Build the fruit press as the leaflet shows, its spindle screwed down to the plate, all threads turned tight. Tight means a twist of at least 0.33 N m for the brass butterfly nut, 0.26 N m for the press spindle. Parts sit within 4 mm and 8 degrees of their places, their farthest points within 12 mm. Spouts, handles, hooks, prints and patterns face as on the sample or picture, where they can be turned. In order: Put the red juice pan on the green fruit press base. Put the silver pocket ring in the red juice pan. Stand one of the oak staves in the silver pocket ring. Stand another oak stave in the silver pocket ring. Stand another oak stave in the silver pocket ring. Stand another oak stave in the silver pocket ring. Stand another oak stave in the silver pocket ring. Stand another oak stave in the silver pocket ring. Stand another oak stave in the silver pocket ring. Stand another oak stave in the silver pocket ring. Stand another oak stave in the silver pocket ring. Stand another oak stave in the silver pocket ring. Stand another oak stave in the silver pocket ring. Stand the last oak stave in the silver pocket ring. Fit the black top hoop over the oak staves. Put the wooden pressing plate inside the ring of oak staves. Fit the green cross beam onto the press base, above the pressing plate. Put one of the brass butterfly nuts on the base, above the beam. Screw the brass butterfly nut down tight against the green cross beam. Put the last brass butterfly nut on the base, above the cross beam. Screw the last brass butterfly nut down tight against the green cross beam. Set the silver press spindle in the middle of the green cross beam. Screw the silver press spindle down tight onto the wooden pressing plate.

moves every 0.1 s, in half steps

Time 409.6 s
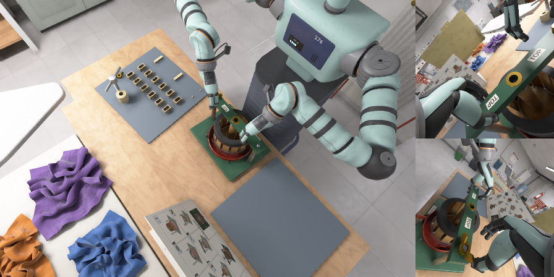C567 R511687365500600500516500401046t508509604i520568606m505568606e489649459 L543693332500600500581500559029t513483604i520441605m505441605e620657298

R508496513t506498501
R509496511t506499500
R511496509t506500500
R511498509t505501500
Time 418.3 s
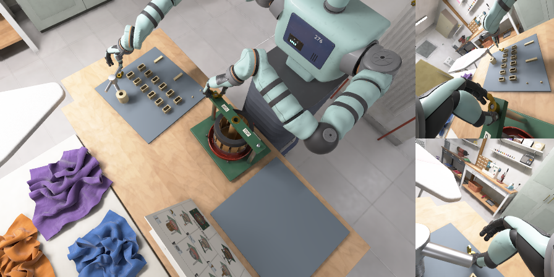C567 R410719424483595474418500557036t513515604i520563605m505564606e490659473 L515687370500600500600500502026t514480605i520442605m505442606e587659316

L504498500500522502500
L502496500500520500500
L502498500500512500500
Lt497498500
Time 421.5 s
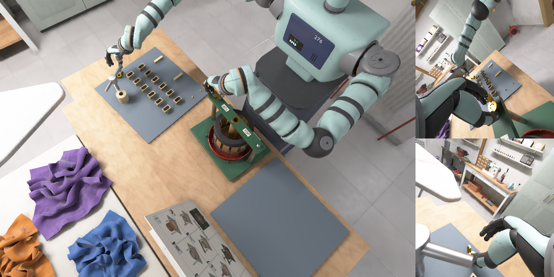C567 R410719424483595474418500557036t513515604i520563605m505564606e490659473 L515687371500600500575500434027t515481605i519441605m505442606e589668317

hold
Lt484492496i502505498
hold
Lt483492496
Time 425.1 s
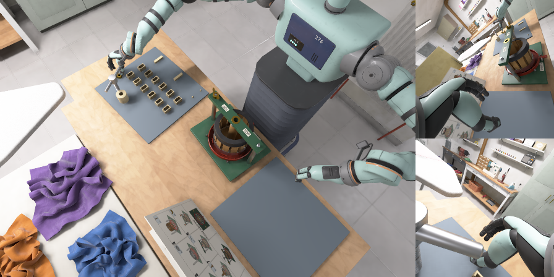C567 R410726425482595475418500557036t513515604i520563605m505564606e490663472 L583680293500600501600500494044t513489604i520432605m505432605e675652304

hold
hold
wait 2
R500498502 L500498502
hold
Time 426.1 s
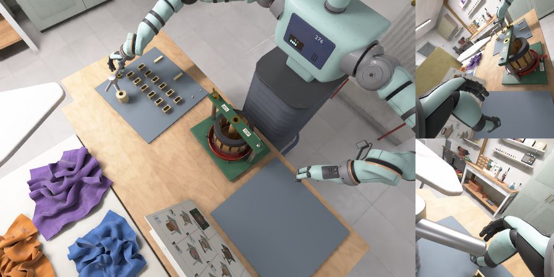C567 R410729425482595475418500557031t513518605i520561605m505561606e490664471 L583680293500600500600500494044t513489604i520432605m505432605e675652304

R502532502t500505500i500495500m500495500
R502530502t500504500i500494500m500494500
R502516502t500504500i500495500m500494500
R500502502t500504500i500494500m500494500
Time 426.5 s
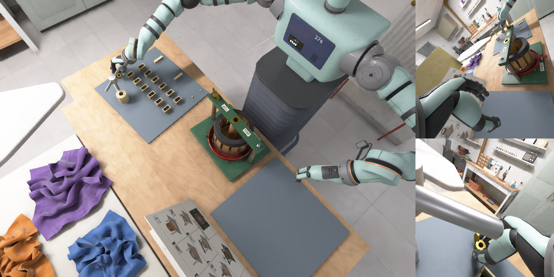C567 R410734425482595474418500557019t513523605i520554605m505555606e491668470 L582680293500600500600500494044t513489604i520432605m505432605e675652304

Rt500504500i500494500m500494500
R502496502t500499500i500494500m500497500
Rt500499500i500494500m500500499
Rt500505499i499498499m500497499
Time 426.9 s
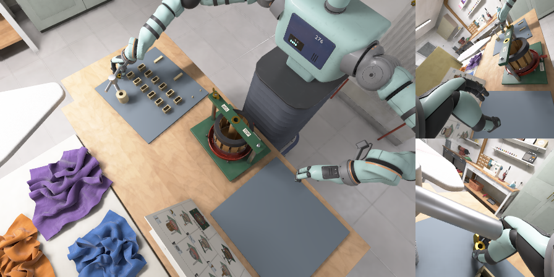C567 R410734425482595474418500557016t513521605i521549606m505552605e491668470 L583680293500600500600500494044t513489604i520432605m505432605e675652304

Rt501512497i499498498m500495498
Rt501514496i499497498m500494498
Rt501510497i499497499m500496498
Rt501510498i499496499m500495498
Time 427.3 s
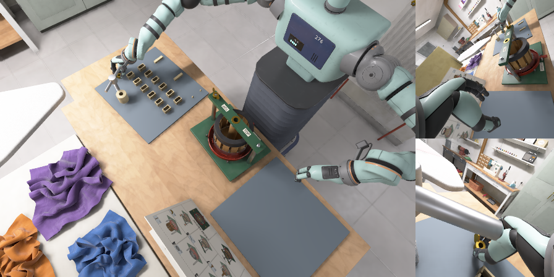C567 R410734425482595474418500557014t513524604i520550605m505552606e491668470 L582680293500600500600500494044t513489604i520432605m505432605e675652304

Ri499495499m500494498
Rt500510497
Rt500511497i499495498
Rm499494497
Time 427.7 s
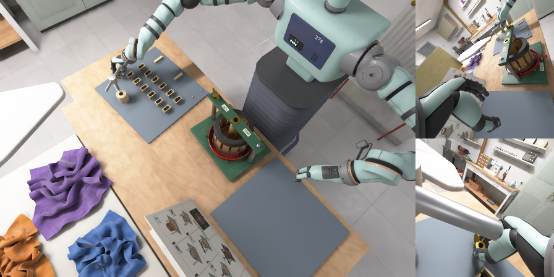C567 R410734425482595474418500557014t513524604i520550605m506552606e491668470 L583680293500600500600500494044t513489604i520432605m505432605e675652304

Ri499495498m499493497
Rt501512497
hold
R502496502
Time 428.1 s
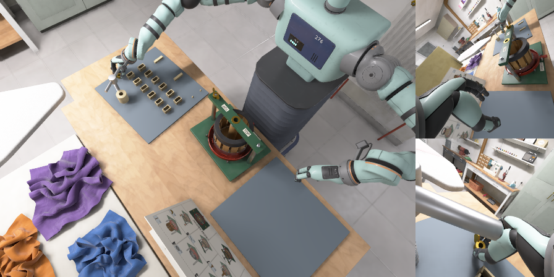C567 R410734425482595474418500557014t513524604i520550605m505551605e491668470 L582680293500600500600500494044t513489604i520432605m505432605e675652304

R502488502t500513496
R502476502
R502462502i499494498m500493497
R504450502t501513496
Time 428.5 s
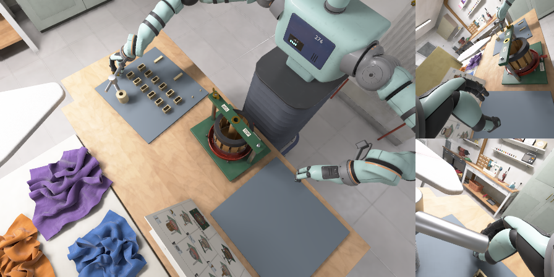C567 R410730425482595474418500557013t513525604i520550605m505552605e490666471 L582680293500600500600500494044t513489604i520432605m505432605e675652304

R515442504500494500500m500492497
R529440507500486500500t501514496e501460542
R557454506500474500500e509454563
R587472502500464498500
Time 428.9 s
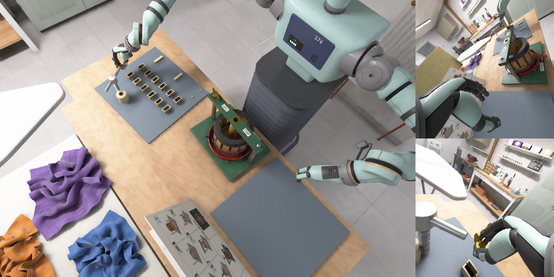C567 R419718425485595472410499544013t513525604i521550605m505552606e491657481 L582680293500600500600500494044t513489604i520432605m505432605e675652304

R599478489500458498500
R601478472500454498500
R595474455500454498500
R588470442500456498500
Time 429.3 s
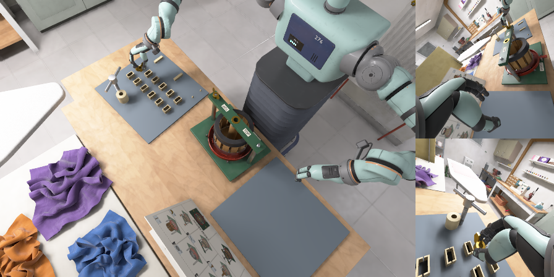C567 R438714419494595470401499516013t513525604i521550605m505552606e496650493 L583680293500600500600500494044t513489604i520432605m505432605e675653304

R583468434500456498500
R581468430498454498500
R579468431498454498500
R579466431500454498500e491490477
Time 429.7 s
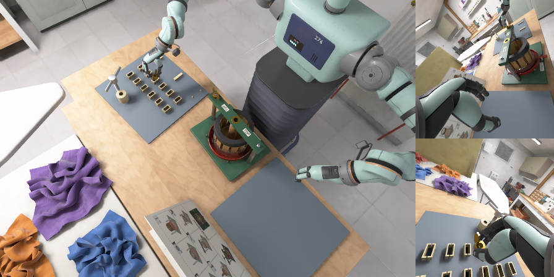C567 R458707403506595470402500479013t513525604i521550605m505552606e495649493 L582680293500600500600500494044t513489604i520432605m505432605e675653304

R578466429500454498500e488492469
R576466427500454498500e488494469
R576468427500454500500
R576466429498454500500
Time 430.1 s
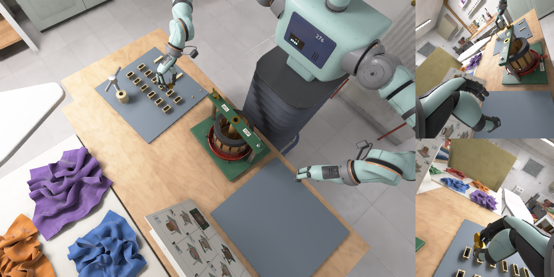C567 R472700388515595473413500451013t513525604i521550605m505552606e493647486 L582680293500600500600500494044t513489604i520432605m505432605e675652304

R578468429498454498500
R576466429500454498500
R574466429500454500500
R576466429498454500500
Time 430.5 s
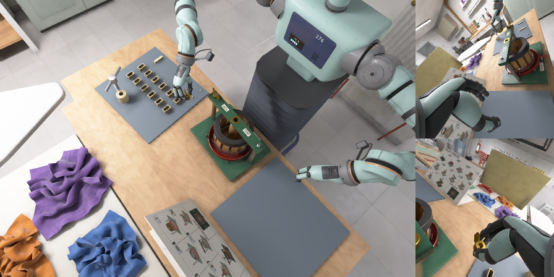C567 R489694373523595480436500423013t513525604i521550605m505552606e490647474 L583680293500600500600500494044t513489604i520432605m505432605e675652304

R576466429498454500500
R579466431500456498500
R581468434500456498500
R581470434498454500500
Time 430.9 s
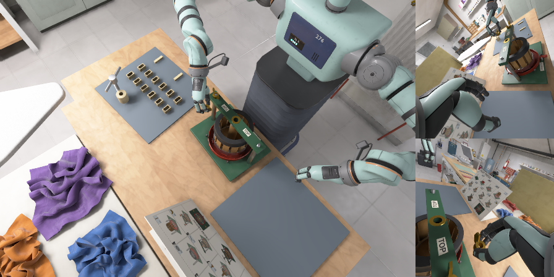C567 R509686355530595491470500405013t513525604i521550605m505552606e489647457 L583680293500600500600500494044t513489604i520432605m505432605e675652304

R583470436498454500500m500491496
R583470438498456500500
R583470438498456500500
R585470438500456500500
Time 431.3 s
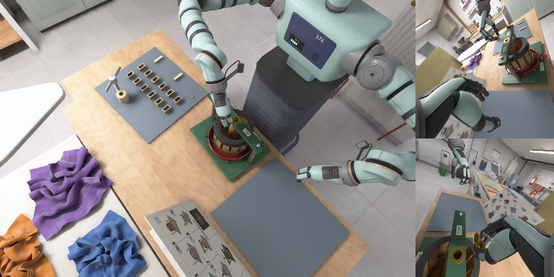C567 R528680340531595501505500400013t513525604i521550605m505552606e493648437 L583680292500600500600500494044t513489604i520432605m505432605e675652304

R585472438500456500500
R583478438498456500500
R578488443498458498500
R567502452498464498500
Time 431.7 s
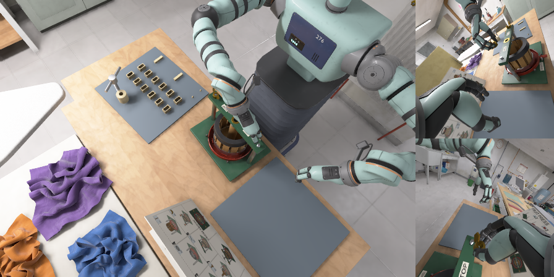C567 R546677327529595512537500407013t513525604i521550605m506552606e505649415 L583680292500600500600500494044t513489604i520432605m505432605e675652304

R545518471498476500500
R523528487498488500500
R508518499498496500500
hold
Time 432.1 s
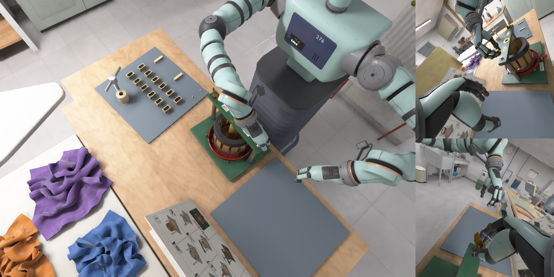C567 R550682323528595514545500411013t513525604i521550605m506552606e511652408 L583680292500600500600500494044t513489604i520432605m505432605e675652304

hold
hold
hold
hold
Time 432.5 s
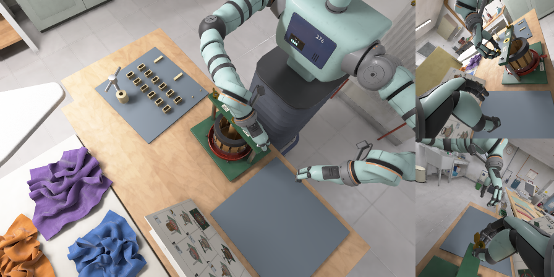C567 R550682323528595514545500411013t513525604i521550605m506552606e511652408 L583680292500600500600500494044t513489604i520432605m505432605e675652304

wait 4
R498496504
hold
hold
hold
R502500504495500509500
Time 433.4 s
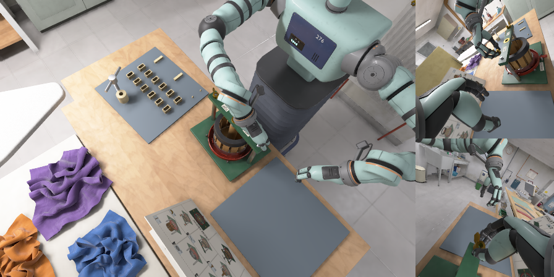C567 R550682324528595513545500411013t513525604i521550605m506552606e511652409 L583680292500600500600500494044t513489604i520432605m505432605e675652304

R502504504492500515500t502513496i498495498m499490495
R502508504495500511500
R502510504
R500512502
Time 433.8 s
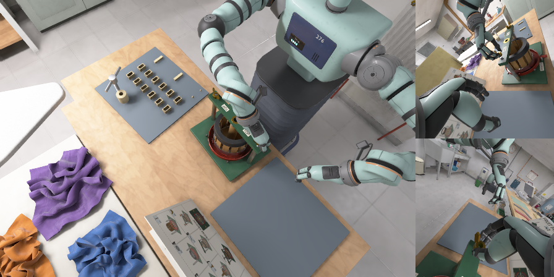C567 R550684324521597510545500411013t514524604i520550605m505551605e510652409 L583680293500600500600500494044t513489604i520432605m505432605e675652304

R500512502
R500512504
R500512504
R500510504t499514496i500496499m500493497
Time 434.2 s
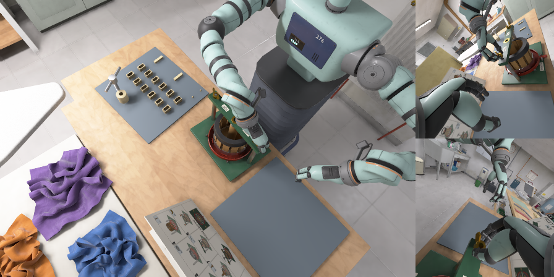C567 R550687323521597510545499411013t515524605i519549605m505550604e510654409 L583680293500600500600500494044t513489604i520432605m505432605e675652304

hold
hold
hold
hold
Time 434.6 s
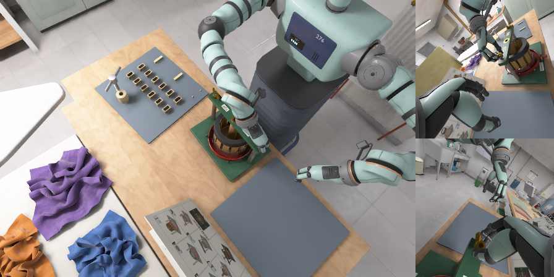C567 R550687323521597510545499411013t514523605i520549605m505550604e510654409 L583680293500600500600500494044t513489604i520432605m505432605e675652304

hold
Rt498515496
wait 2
R500498504
R500490504500500502500
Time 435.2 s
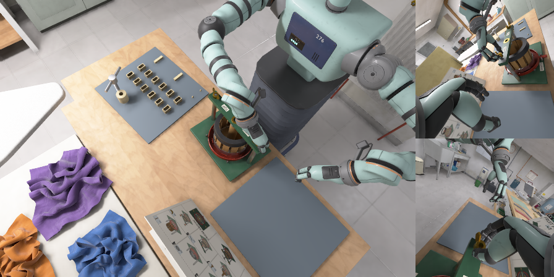C567 R550686323521597510545500411013t514524605i520549605m505550604e510654409 L583680293500600500600500494044t513489604i520432605m505432605e675652304

R502484502499500506500
R504480500497500510500
R504484502497500508500
Rt498510498i500498500m500494498
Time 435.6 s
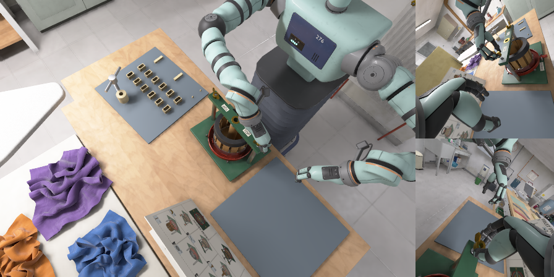C567 R550684323515598509545501411013t513524605i520550605m505551605e511651409 L583680292500600500600500494044t513489604i520432605m505432605e675652304

Rt498510497
hold
Rt500510497m500493497
hold
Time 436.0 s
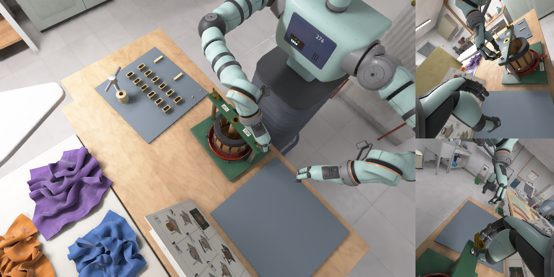C567 R550684323515598509545501411014t511524604i521550606m505552605e511651409 L583680293500600500600500494044t513489604i520432605m505432605e675652304

hold
hold
hold
R502502504500500502500e500494498
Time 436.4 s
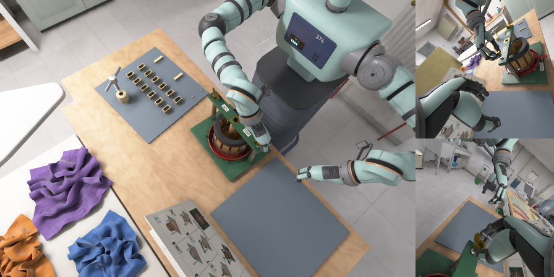C567 R550684323515598509545501411014t512524604i521550606m506552605e511651409 L583680293500600500600500494044t513489604i520432605m505432605e675652304

R503506506
R502508504
R502510504
R500514504
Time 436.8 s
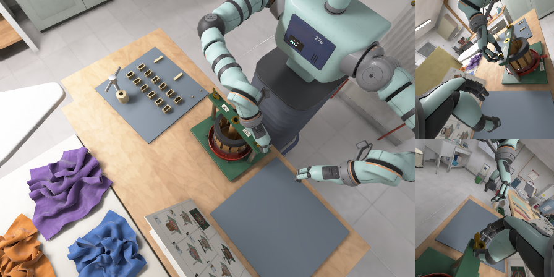C567 R551687323514599509545501411014t512524604i521550606m506552605e510651409 L583680292500600500600500494044t513489604i520432605m505432605e675652304

R500512504t502510498i499497499
hold
Rt502512497m499492496
Rt502513496i499497499m499491496
Rt502515496i499496499
hold
Rt502514496
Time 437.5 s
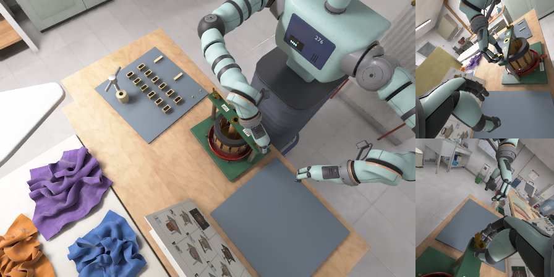C567 R551688323514599509545501411013t512524604i520549605m505551605e510652409 L583680293500600500600500494044t513489604i520432605m505432605e675652304

Ri499496498
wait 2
Rt501507498i499498499m500496498
Rt500499500i500500501m500499500
R502500504i500501500m500501500
R500494504t500499500i500502500m500502500 L500494502
R500470504t500499500i500503500m500502500 L497476506500498500500
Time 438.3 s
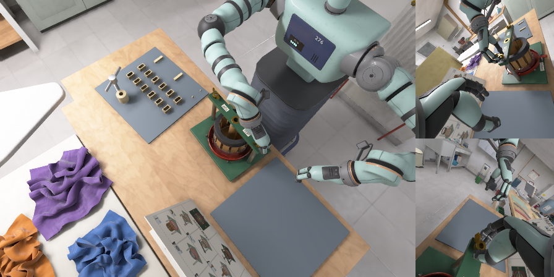C567 R551687323514599509545502411017t512522605i520551605m505553605e510652409 L583679292500600501600500494044t513489604i520432605m505432605e675652304

R497444506t500498500i500503500m500503500 L490458515500492500500
R478434515500510502500t501492500i500511500m500508500 L469458532498482500500
R455440525500522502500t501487500i500515500m500514500 L447468550498472500500
R424462541498534502500i500515500m500514500 L427480567500460500500
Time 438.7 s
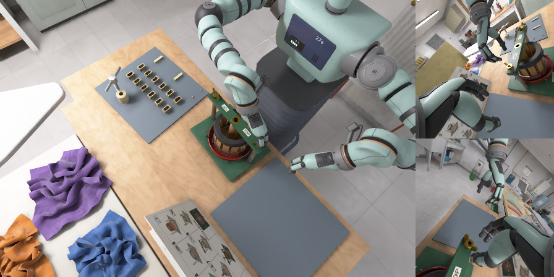C567 R544675326514599507534502406037t513513605i520563605m505563605e508644412 L574672300501600500599499511044t513489604i520432605m505432605e669649302

R402482556498542502500t500493500 L414490576500454500500
R391494565498546502500m501504500 L407494581500452502500
R391500567500548504500 L409498581500450502500e363496482
R393504567500548504500 L420504574500454502500e370494493
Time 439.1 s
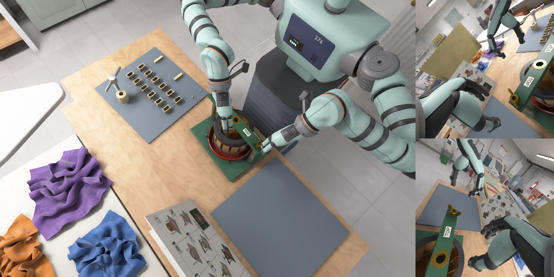C567 R519674340513599501499501400048t513509605i520569605m506569605e496640431 L554672317501600500589499546044t513489604i520432605m505432605e643648296

R395504564500546504500 L435514562498462504500
R395506564503546506500 L459532543500474502500
R395506564503546506500 L480546522500486502500
R397506564502546504500 L495550509500494502500
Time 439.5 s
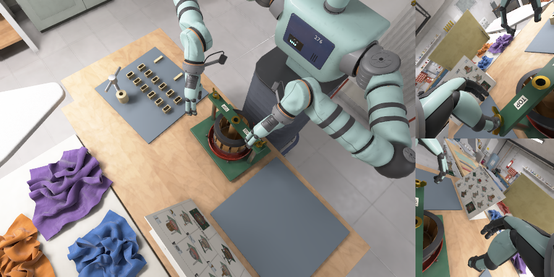C567 R495676354510599497464501407048t513509605i520569605m506569605e491637449 L546681325500600499580500560044t513489604i520432605m505432605e626648297

R394506562502548504500 L500542504
R394506562503548506500 L502524502
R394506562503548506500
R393506565502548504500e500494532
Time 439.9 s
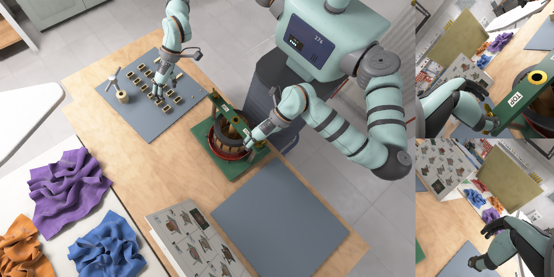C567 R471678368506600496432501426048t513509605i520569605m506569605e491636461 L546686325500600500580500560044t513489604i520432605m505432605e626652297

R395506564502546504500e501496524
R394506562503546506500e502496514
R394508560504548504500e500500502 L502498500
R392506561504548504500e497508494
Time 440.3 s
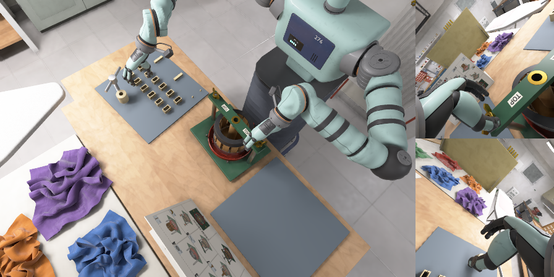C567 R450680380503600496413501451048t513509605i520569605m506569605e491635465 L546686325500600500580500560044t513489604i520432605m505432605e626652297

R392506561504548504500e498514486
R394510562504548504500e497514476
R398514560504546504500e495516460
R408526555504542504500e497524454
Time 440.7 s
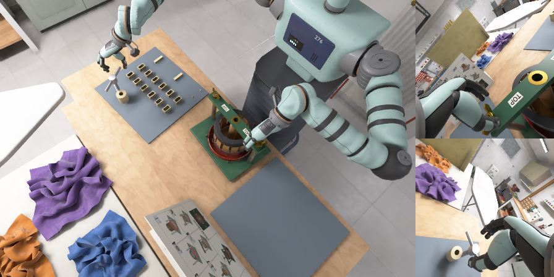C567 R426683394501600498401501485048t513509605i520569605m506569605e490638461 L546685325500600500580500560044t513489604i520432605m505432605e626652297

R421536545504538504500
R451542526502526502500
R481542510502512502500
R498526502
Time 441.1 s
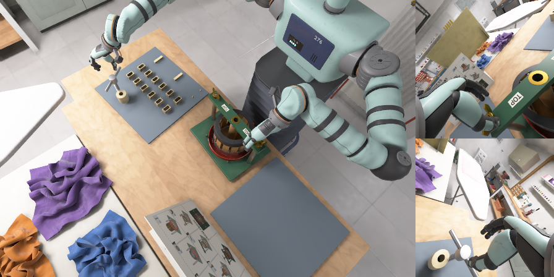C567 R413693401501600500400501506048t513509605i520569605m506569605e490644454 L545686324500600500580500560044t513489604i520432605m505432605e626652297

hold
hold
hold
hold
hold
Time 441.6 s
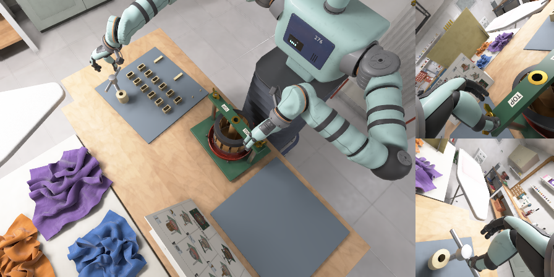C567 R414694401500600500400500506048t513509605i520569605m506569605e490645453 L546685325500600500580500560044t513489604i520432605m505432605e626652297

R502496502
L506496499
L522494485500498500500
L535494468
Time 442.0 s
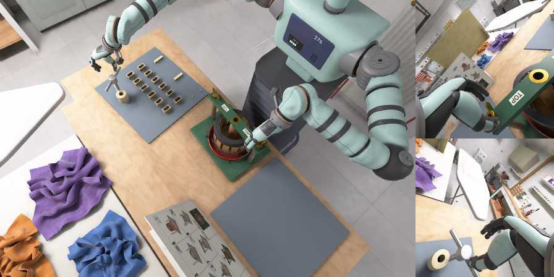C567 R413694401500600500400500506048t513509605i520569605m506569605e490645453 L546685324500600500580500561044t513489604i520432605m505432605e628652296

L519496454
L494496448
L467498461t497499500
L448500484t497497500
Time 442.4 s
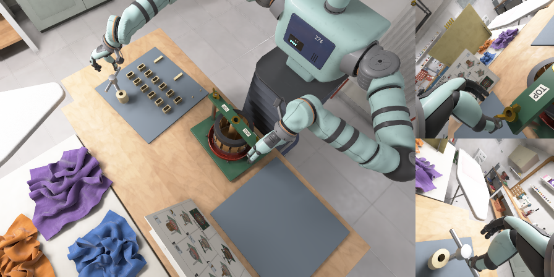C567 R414693401500600500400500506048t513509605i520569605m506569605e490645453 L546685314500600500579500561048t514493604i520432605m505432605e632653296

L449498514500500500500t498495500
L463498543e445508510
L492498557t502495500
L521496558t503496500
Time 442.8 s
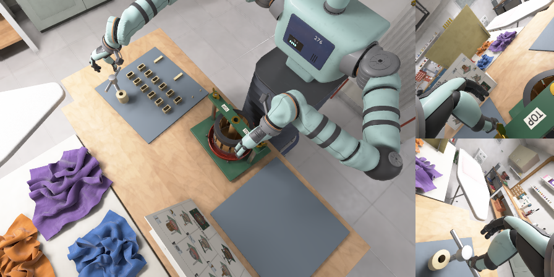C567 R413694400500600500400500506048t513509605i520569605m506569605e490645453 L539685320500600500579500561042t509487604i520432605m505432605e622654297

L547496537t504499500
L559498509t503502501
L554498478t502504501
L535498452t500506501
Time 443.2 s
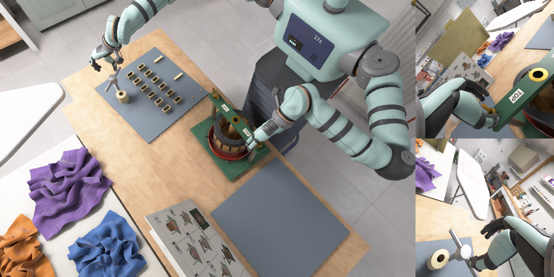C567 R413694401500600500400500506048t513509605i520569605m506569605e490645454 L549685323500600500579500561040t516485605i520432605m505432605e630652296

L504500443t498505500
L476500448t496504500
L455498473t495501499
L444498502
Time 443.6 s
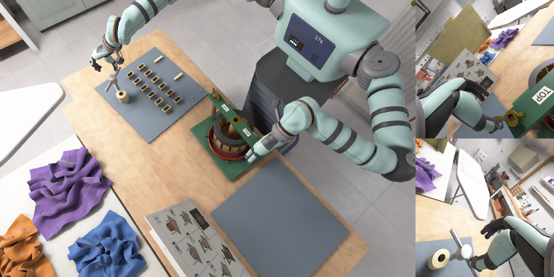C567 R414693401500600500400500506048t513509605i520569605m506569605e490645453 L545685313500600501579499561049t513494605i520432605m505432605e630654296

L455498531t498495500
L478498553t500494500
L509496557t503494500
L538496550t504497500e504496500
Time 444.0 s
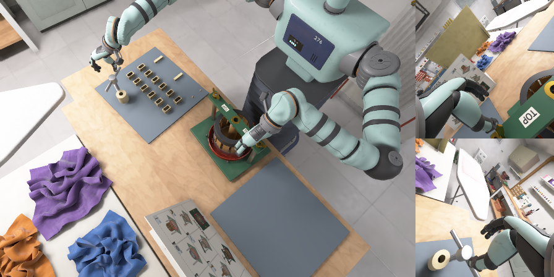C567 R413694400500600500400500506048t513509605i520569605m506569605e490645453 L539686322500600500579500561042t509487604i520432605m505432605e622653297

L555498522t504500500
L559498491t503503501
L544498463t501504501
L520500445t499505501
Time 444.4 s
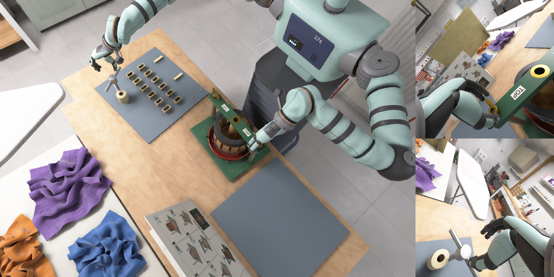C567 R413693401500600500400500506048t513509605i520569605m506569605e490645454 L550686321500600500579500561041t516486605i520432605m505432605e631653296

L488500445
L461498458t496502500
L446498488
L446498520t497496499
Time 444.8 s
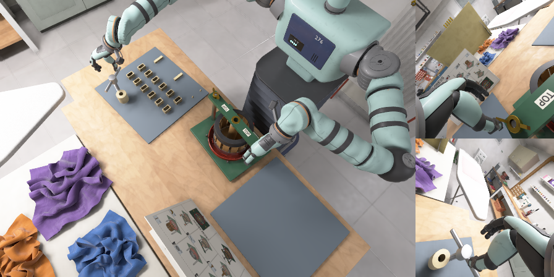C567 R414693400500600500400500506048t513509605i520569605m506569605e490645453 L543686313501600500579499561049t512494605i520432605m505432605e628655296

L467498546t499494499
L495496559
L526496553t503496500
L550498534t504499500
